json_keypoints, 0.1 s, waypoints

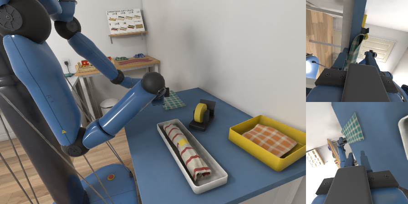R 438 -51 109, 28 76 -59, -20 -56 -81, 23. L 544 248 3, 17 -98 -5, 0 -5 100, 57. Base. Camera 275 -685 397, 18 89 -42, 97 -24 -10
{"right": {"points": [404.7, -141.5, 179.9, 442.7, -38.8, 126.4, 434.1, -62.6, 91.7]}, "left": {"points": [523.8, 366.1, 9.2, 544.0, 245.9, 41.1, 543.7, 250.1, -35.7]}, "base": [0.0, 0.0, 0.000]}

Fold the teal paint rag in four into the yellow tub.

{"right": {"points": [404.7, -141.5, 180.9, 442.3, -38.8, 127.1, 433.8, -62.8, 92.5]}, "left": {"points": [523.9, 368.6, 13.4, 545.2, 248.4, 44.8, 544.8, 252.9, -32.0]}, "base": [-0.1, 0.1, 0.001]}
